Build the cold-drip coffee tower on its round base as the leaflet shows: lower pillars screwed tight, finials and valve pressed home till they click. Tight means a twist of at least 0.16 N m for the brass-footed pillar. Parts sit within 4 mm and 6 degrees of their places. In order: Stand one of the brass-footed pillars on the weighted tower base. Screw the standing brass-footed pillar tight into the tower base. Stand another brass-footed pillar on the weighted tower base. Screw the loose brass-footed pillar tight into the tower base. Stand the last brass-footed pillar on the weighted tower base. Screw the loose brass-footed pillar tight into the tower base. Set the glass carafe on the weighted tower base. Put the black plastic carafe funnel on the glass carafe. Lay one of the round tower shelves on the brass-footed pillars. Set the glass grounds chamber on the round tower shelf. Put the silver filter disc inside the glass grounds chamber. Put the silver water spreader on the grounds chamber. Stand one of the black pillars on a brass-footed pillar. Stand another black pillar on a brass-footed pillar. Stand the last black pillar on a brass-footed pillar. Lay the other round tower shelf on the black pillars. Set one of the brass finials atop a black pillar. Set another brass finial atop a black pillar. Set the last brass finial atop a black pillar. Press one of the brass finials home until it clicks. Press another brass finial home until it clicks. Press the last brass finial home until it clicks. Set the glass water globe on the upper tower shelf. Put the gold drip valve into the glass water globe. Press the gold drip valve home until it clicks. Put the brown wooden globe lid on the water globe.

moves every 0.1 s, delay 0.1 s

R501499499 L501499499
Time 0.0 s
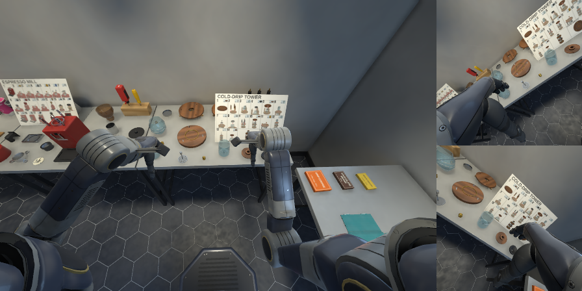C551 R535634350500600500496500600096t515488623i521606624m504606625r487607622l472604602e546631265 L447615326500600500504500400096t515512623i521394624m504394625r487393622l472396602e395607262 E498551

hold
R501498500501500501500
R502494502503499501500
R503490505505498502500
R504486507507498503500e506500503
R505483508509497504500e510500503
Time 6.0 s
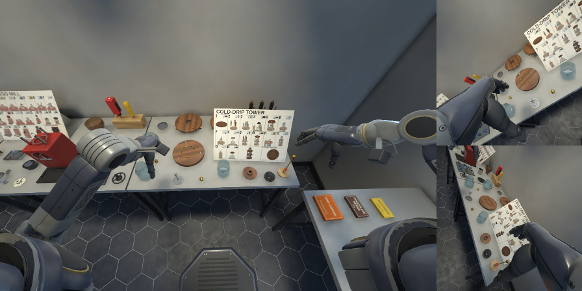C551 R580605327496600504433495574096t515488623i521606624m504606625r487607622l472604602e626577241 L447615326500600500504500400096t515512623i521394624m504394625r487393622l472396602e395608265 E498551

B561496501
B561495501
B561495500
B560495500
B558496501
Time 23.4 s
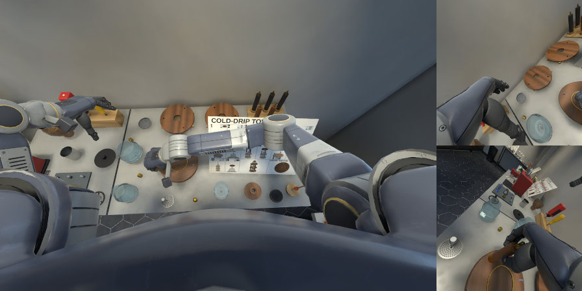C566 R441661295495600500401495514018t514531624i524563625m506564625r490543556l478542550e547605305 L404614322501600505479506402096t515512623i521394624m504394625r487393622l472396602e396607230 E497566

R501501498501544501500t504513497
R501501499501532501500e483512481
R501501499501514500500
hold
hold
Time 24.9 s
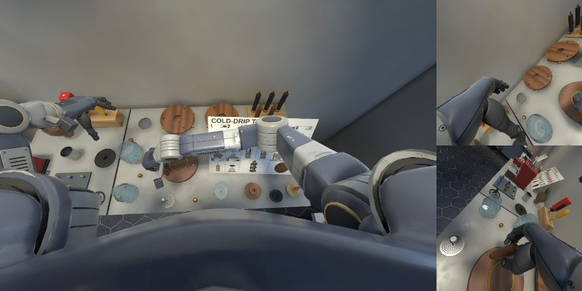C566 R441661295509600502401509494030t514525625i524569625m506570625r490542559l478541553e538598309 L405614322501600505479506402096t515512623i521394624m504394625r487393622l472396602e396607230 E497566

R499496497502453492500r500500503l501498503
R499496496504451492500r500500502l500499503
R500497496506448493500r500500502
R502497497505446496500
R503498498502446499500r500500502l500500501e467486488
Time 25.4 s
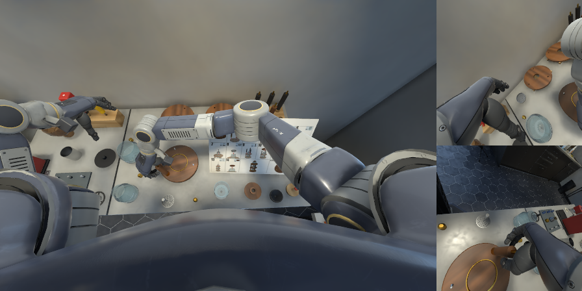C566 R441660295514597521446525420030t514524625i524569625m506569625r490541565l478539558e519589306 L405614322501600505479506402096t515512623i521394624m504394625r487393622l472396602e397607230 E497566

R504499498500446500500
R504499499500446500500
R503499500500447500500
R503500500500447500500e474489481
R503500500500446500500
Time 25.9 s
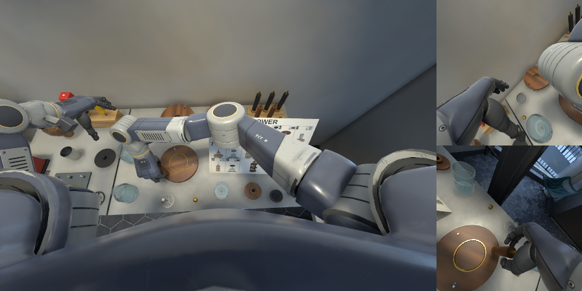C566 R441659295489597523539526412030t514524625i524569625m506569625r490541566l478539559e504583298 L405614322501600505479506402096t515512623i521394624m504394625r487393622l472396602e397607230 E497566

R503499501500449500500r500499500
R503499501501467500500
R502499500501488500500
R501499499500498500500
R501500499
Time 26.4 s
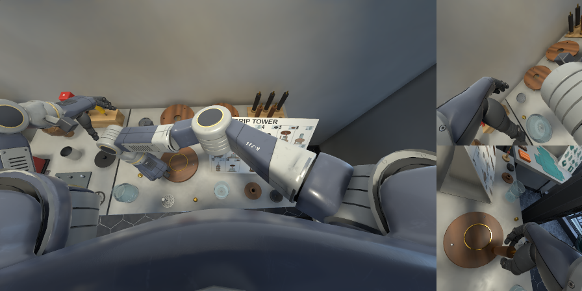C566 R441659295478597514583526450030t514524625i524569625m506569625r490540566l478539559e500582295 L405614322501600505479506402096t515512623i521394624m504394625r487393622l472396602e397607230 E497566

hold
hold
hold
Rt501506500i500496501m500496501
R502498499500501500500i500496501
R502498498500502500500t500506500i500495500m500496500
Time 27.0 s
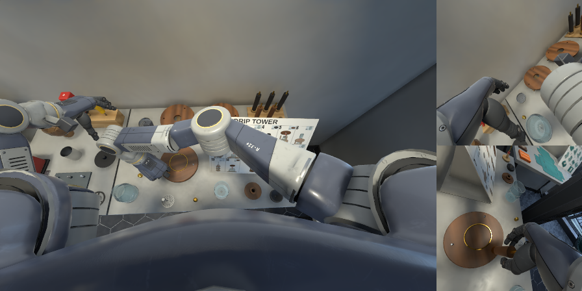C566 R441659295478597513582526449024t515527625i524566626m506566626r490540566l478539559e500582295 L405614322501600505479506402096t515512623i521394624m504394625r487393622l472396602e397607230 E497566

R501499498500503500500t500503499i499498499m500499499
R501500499500506500500t501507498i499497499m500498499r500501499l501501499
R501499498500512500500t501511497i499496499m500497499r500500497l501501497e502498501
R501499497500530501500t501511497i499495499m500496499
R500499497501548500500t502512497i499494499m500496499r500500497
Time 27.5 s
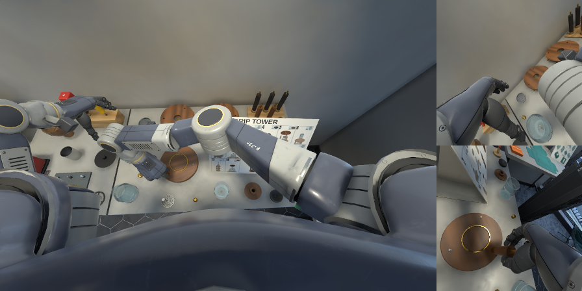C566 R441659295481597517573526437021t514529624i524564626m506564625r490540564l479539557e501582295 L405614322501600505479506402096t515512623i521394624m504394625r487393622l472396602e397607230 E497566

R500499497500556500500i499494498r500500497l500500498e520508516
R499499498500558501500t502512497r500500497l500500498
R499499498500558501500r500500497l500501498
R499499499500558501500r500500497l501501498e530511517
R499499499500557500500
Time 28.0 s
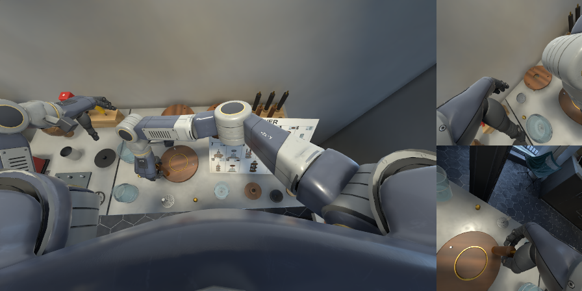C566 R441659295508597525472526408020t514529624i524563625m506564625r490540560l479540554e516588305 L405614322501600505479506402096t515512623i521394624m504394625r487393622l472396602e397607230 E497566

R499499500500556500500t503512497r500501497l500501498
R500499500500555501500
R500499499501553501500e524524497
R500499499501553500500e519539481
R501499500500555500500t504512497m500495498r499501499l500501499e513535478
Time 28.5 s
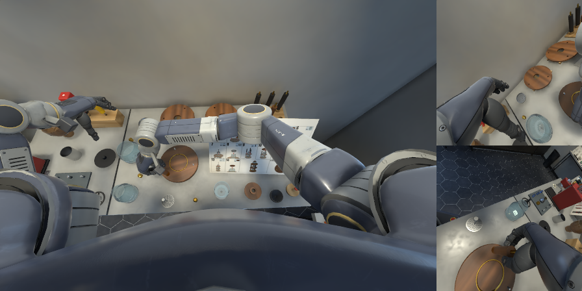C566 R441659295525597506407526476020t513529624i524564625m506564625r490541557l479541552e529599305 L405614322501600505479506402096t515512623i521394624m504394625r487393622l472396602e397607230 E497566

R501499501500556500500
R501499501501556500500
R502499500501556500500r500502499
R502499500501557500500
R502498500501558500500e481503486
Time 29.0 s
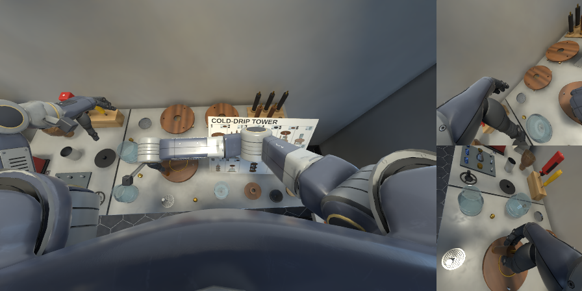C566 R441659296518597481433526569020t514529624i524564625m506564625r490543556l478542551e528608297 L405614322501600505479506402096t515512623i521394624m504394625r487393622l472396602e397607230 E497566

R503498500501558500500
R503498499500558499500
R503499499500558499500e471493487
R503498499501558500500
R503498498501559500500
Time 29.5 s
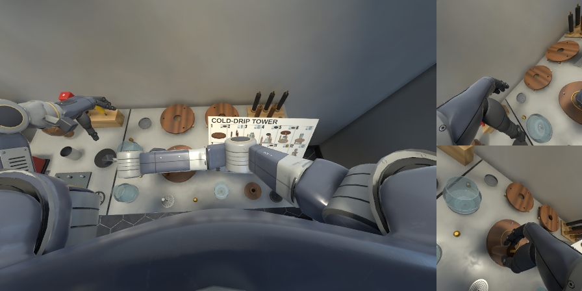C566 R441659296492597475530526592020t515529624i524564625m506564625r490543556l478542551e516606289 L405614322501600505479506402096t515512623i521394624m504394625r487393622l472396602e396607230 E497566

R503498498500546500500e478491487
R502498498500522500500
hold
hold
hold
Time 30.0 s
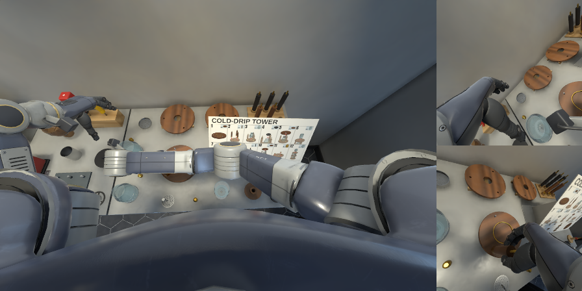C566 R441659295482597481565526572020t515530624i524564625m506564625r490543556l478542551e511605286 L405614322501600505479506402096t515512623i521394624m504394625r487393622l472396602e397607230 E497566

hold
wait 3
R501497500500499500500t501506499i500497500m500497499
R501498500500498500500t500501500i500499500m500499500
R501498500500494500500t500498500i500501500m500502500
R500498500500487500500t500497500i500503500m500503500
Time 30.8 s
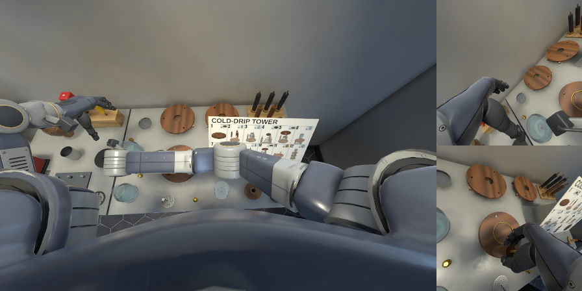C566 R441659296484597480561525575022t515528625i524565626m506564625r490543556l478542551e511605286 L405614322501600506479506402096t515512623i521394624m504394625r487393622l472396602e397607230 E497566

R500499500500470500500t500496500i500504500m500505500
R499500500500453500500
R499500500500445500500m500502500r500499502l500500502e525504518
R499500499500443500500r500498506l501498505
R499500498500443500500r500498504l501497506
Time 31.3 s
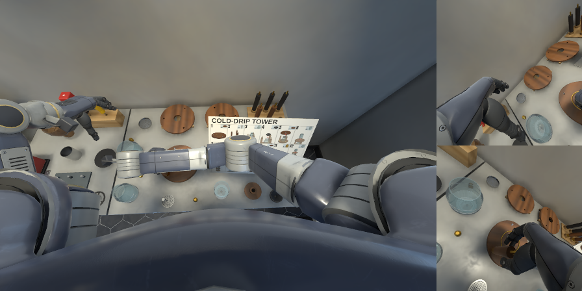C566 R441659296504597475486526596030t515524625i524569626m506569625r490542558l478542553e521607293 L405614322501600505479506402096t515512623i521394624m504394625r487393622l472396602e397607230 E497566

R499500497500443500500r500498506l500498503e522498517
R499499497500443500500r500499505l500500502
R499499497500443500500r500499505l500500502
R500499497499443500500r500500502
R501499497499444500500r500500501l500500502e503487514
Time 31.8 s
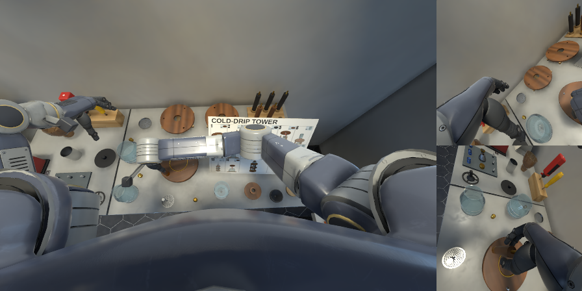C566 R441659295525596491409527533030t515524625i524569626m506569625r490540565l478540558e530605301 L405614322501600505479506402096t515512623i521394624m504394625r487393622l472396602e397607230 E497566

R501499497500445500500l500500501
R501499497500445501500
R501499497499446500500l501499501
R502499497500446500500
R502499497500445500500
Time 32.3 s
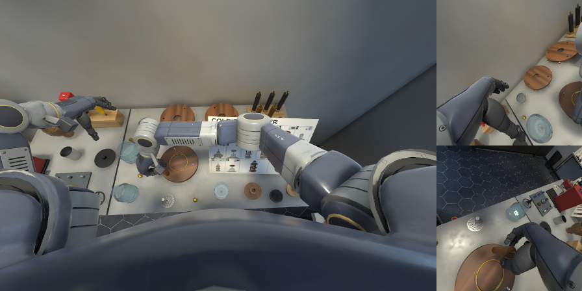C566 R441659295521596517425527440030t515524625i524569626m506569625r490540566l479539559e525597304 L405614322501600505479506402096t515512623i521394624m504394625r487393622l472396602e397607230 E497566

R503499498500443500500
R504499498499443500500e470482493
R504499498499443500500e469481490
R504499499500443500500e469482486
R504499500500443500500e471484484
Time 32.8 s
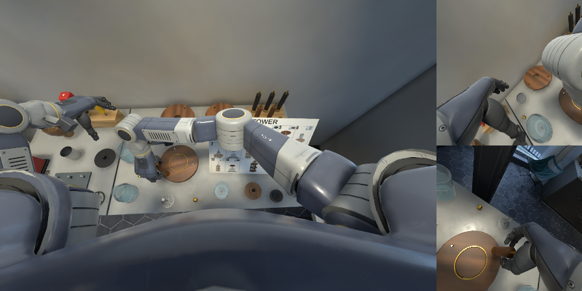C566 R441659295496597526517526405030t515524625i524569626m506569625r490540566l479539559e509589300 L405614322501600505479506402096t515512623i521394624m504394625r487393622l472396602e397607230 E497566

R503499501500443500500e475486484
R503499501500443500500
R503499501500448500500
R502499501500456500500
R502499500500472500500
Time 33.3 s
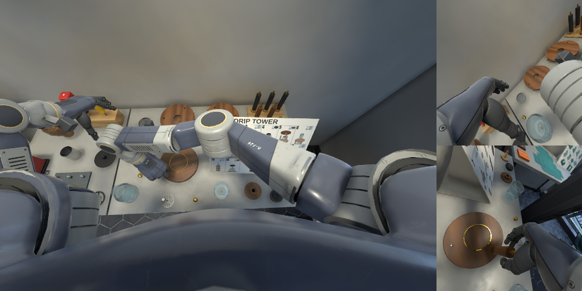C566 R441659295476597510589526462030t515524625i524569626m506569625r490540566l479539559e501584294 L405614322501600505479506402096t515512623i521394624m504394625r487393622l472396602e397607230 E497566

hold
hold
R501500499
R501500499500500500500
hold
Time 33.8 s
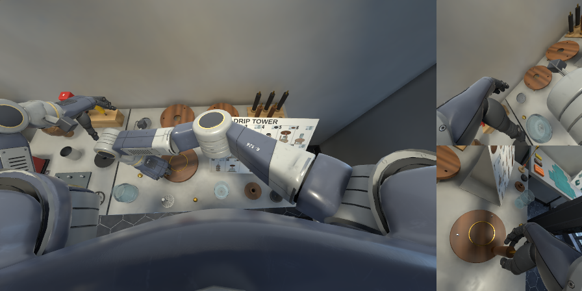C566 R441659295475597508592526470030t515524625i524569626m506569625r490540566l479539559e501584294 L405614322501600505479506402096t515512623i521394624m504394625r487393622l472396602e397607230 E497566

Rt500504500i500496500m500498501
Rt500507500i500494500m500496501
R501499499501501500500m500495500
Rt500503499i499499499m500499499
R502500499500502500500t501506498i499498499m500499499r500500499l500500499
R502500498500505500500t501510496i499495498m500497498r500500497l500500497
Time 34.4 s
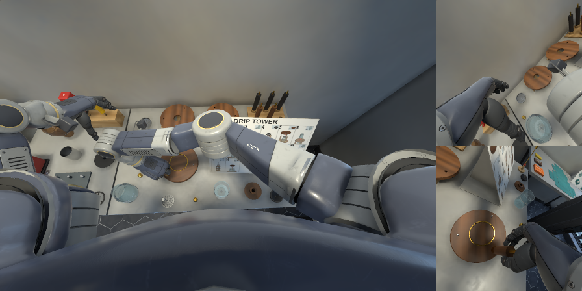C566 R441659295476597509592526469022t515528625i524565625m506565625r490540566l479539559e501584294 L405614322501600505479506402096t515512623i521394624m504394625r487393622l472396602e397607230 E497566

R502499498500510500500t501511497l501500497
R501499497500526500500t502512497i499495499m500496499r500500497
R501499497500544501500i499495499r500500497l501501497e506503506
R500499497500553501500
R500499497500556501500r500500497
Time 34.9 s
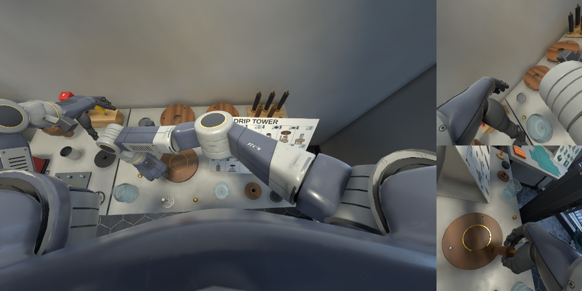C566 R441659295482597519566526430020t514529624i524564625m506564625r490540561l479539555e504586296 L405614322501600505479506402096t515512623i521394624m504394625r487393622l472396602e397607230 E497566

R499499497500556501500r500500497l500500498e523512515
R499499498500556501500
R499499499500556501500
R499499499500556501500r500501498l500501498e529515511
R499499499500557501500
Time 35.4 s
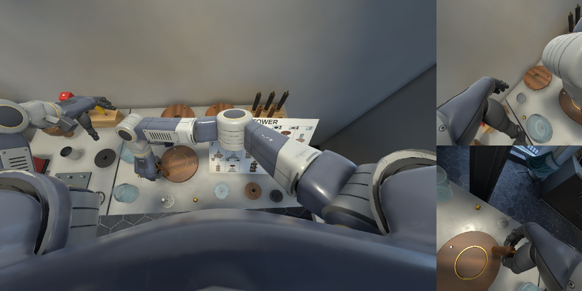C566 R441659295508596525472527408020t514529624i524564625m506564625r491540558l479540553e518593303 L405614322501600505479506402096t515512623i521394624m504394625r487393622l472396602e397607230 E497566

R499499500500557501500
R500499500500555501500r499501499l500501499e523513504
R500499500500554500500
R500499500500554500500
R501499500500553500500t504511497m500496498r500502499
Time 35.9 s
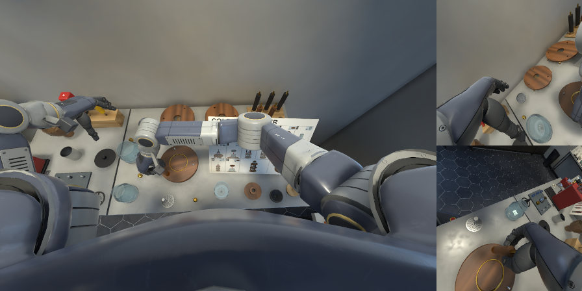C566 R441659295526596506406526476020t514529624i524564625m506565625r490541556l478542551e529600304 L405614322501600505479506402096t515512623i521394624m504394625r487393622l472396602e397607230 E497566

R501499501501554501500e503509493
R501499501501555500500
R502498500501556500500
R502498500500556500500e485506487
R502499500500556500500
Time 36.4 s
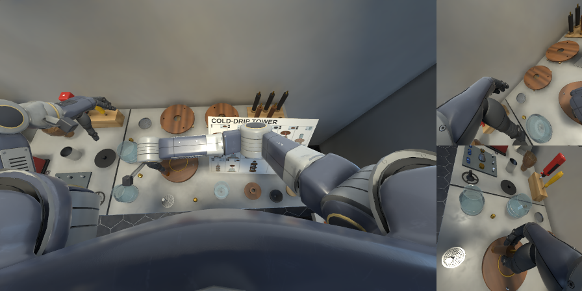C566 R441659295519597482431526568020t515530624i524565625m506565624r490543556l478542551e527606299 L405614322501600505479506402096t515512623i521394624m504394625r487393622l472396602e397607230 E497566

R502498500501556500500
R503498499501556500500
R503498499500556500500e473495484
R503498499500556500500
R503498498500556500500
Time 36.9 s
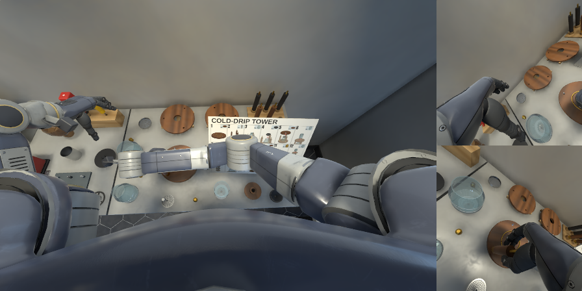C566 R441659296493596475524526593020t515530624i524564625m506565624r490543556l478542551e515606290 L405614322501600505479506402096t515512623i521394624m504394625r487393622l472396602e397607230 E497566

R503498498500542500500
R502498499500519499500
hold
hold
hold
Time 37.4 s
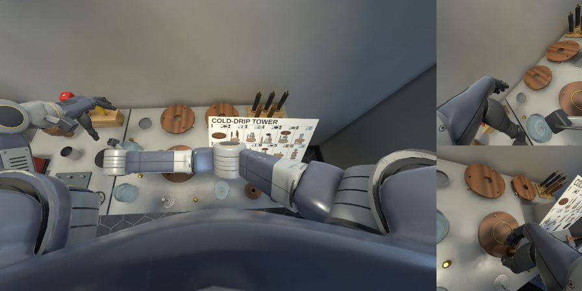C566 R441659295483597481565526571020t515530624i524564625m506564624r490543556l478542551e510604286 L405614322501600505479506402096t515512623i521394624m504394625r487393622l472396602e397607230 E497566

Rt501510498
R501498500500499501500t500505499i500497499m500498499
R501498500500498501500t500499500i500501500m500501500
R501499500500494500500t500498500i500502500m500502500
R500499500500487500500t500497500i500503500m500503500
R500499500500470500500i500503500m500504500e512502512
